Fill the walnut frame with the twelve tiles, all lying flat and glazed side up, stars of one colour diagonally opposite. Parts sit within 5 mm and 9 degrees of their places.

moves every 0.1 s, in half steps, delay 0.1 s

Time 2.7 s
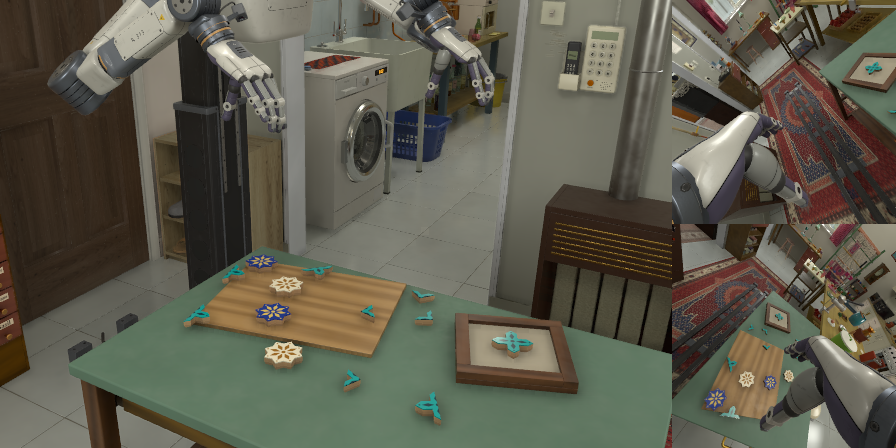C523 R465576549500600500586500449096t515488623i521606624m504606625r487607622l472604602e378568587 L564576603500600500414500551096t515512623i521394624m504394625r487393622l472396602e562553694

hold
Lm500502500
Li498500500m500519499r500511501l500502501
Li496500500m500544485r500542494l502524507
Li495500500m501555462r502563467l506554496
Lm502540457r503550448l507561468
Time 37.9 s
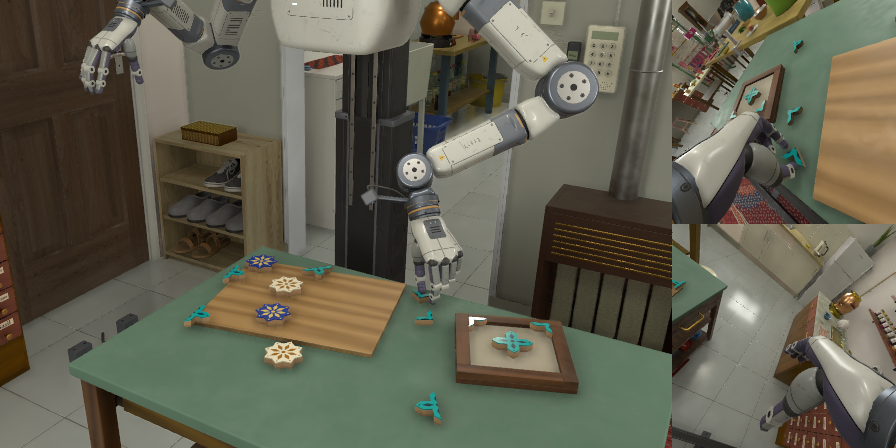C523 R384576625500600500446500416096t515488623i521606624m504606625r487607622l472604602e426568710 L545653533500600500463500593012t515472625i515434626m506456574r490460566l479461560e609567570

Lt500496500i501506500
Lt500495500i501506500
Lt500495500i501506500
Lt500495500i501506500
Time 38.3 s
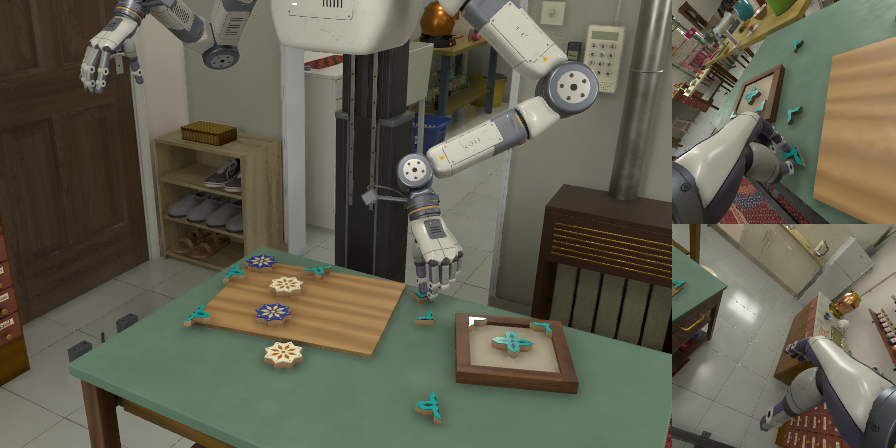C523 R384576625500600500446500416096t515488623i521606624m504606625r487607622l472604602e426568710 L545653533500600500463500593004t515467625i516441626m506456574r490460566l479461560e609567570

Lt500495500i501506500
Lt500497499i500504499
Lt501493497i501508496m500500498r500500498l500499498
L500502500t501488495i502512494m500500497r500500497l501500497
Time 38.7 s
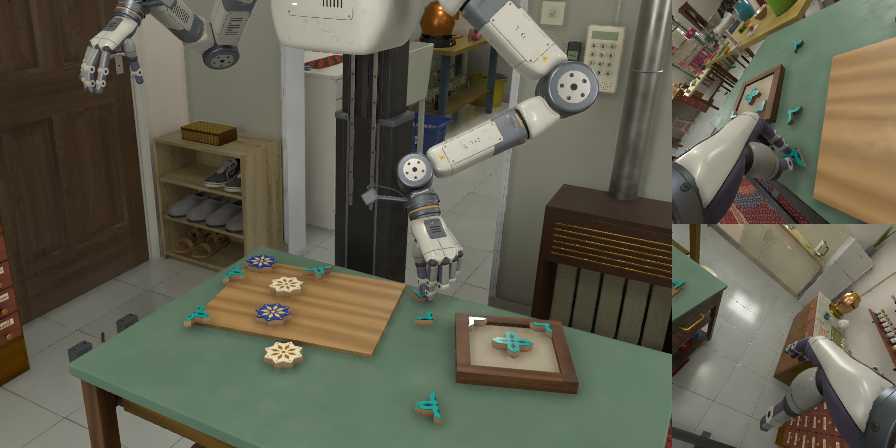C523 R384576625500600500446500416096t515488623i521606624m504606625r487607622l472604602e426568710 L545653533500600500464500593000t515464625i516444627m506456574r490460566l479461560e609567570

Li502510495m500500497r500500497l501500497
L499498498t501487496i502511496m500500497r500500497l501500497
L499484498501500497500i502512496m500500497r500500497
L501468497501500495500m500500497r500500497l500500498
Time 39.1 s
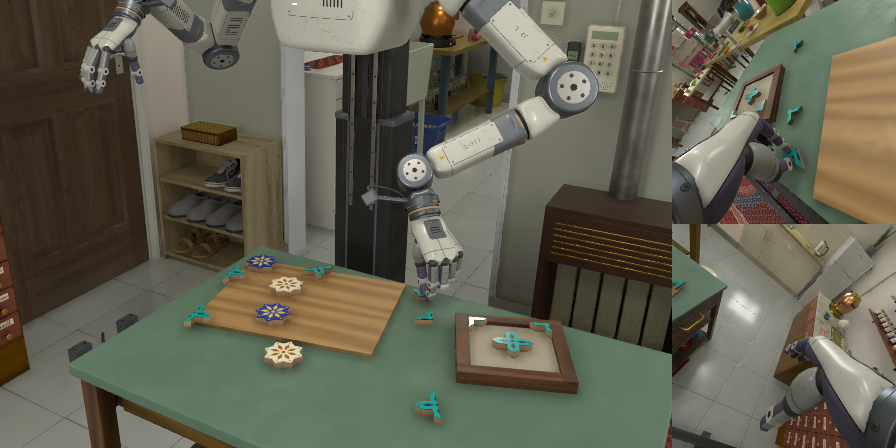C523 R384576625500600500446500416096t515488623i521606624m504606625r487607622l472604602e426568710 L545653533500600500464500593000t515463624i517445626m506456570r490460562l479461556e609566570

L502452487502502492500t502489497m500500497r500500497l500500498
L506444471504506491500e511472463
L512452442502516492500m500500497r500499497l500499498e514458450
L519466414502524492500e514448445
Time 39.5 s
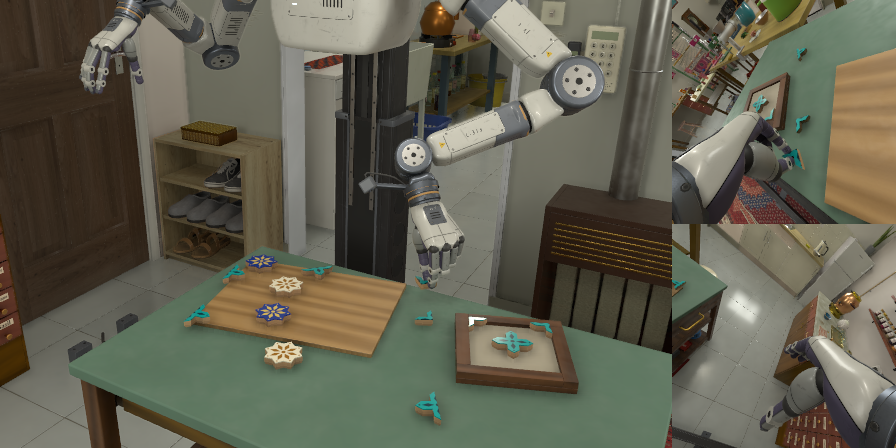C523 R384576625500600500446500416096t515488623i521606624m504606625r487607622l472604602e426568710 L546642528506600502467500594000t515463624i517445626m506456567r490460559l479461554e611560563

L521480399502526492500t502488496m500500497l500499498
L520488397503526494500
L521494399500528493500m500499498r500499499l500499499
L523498398500528493500
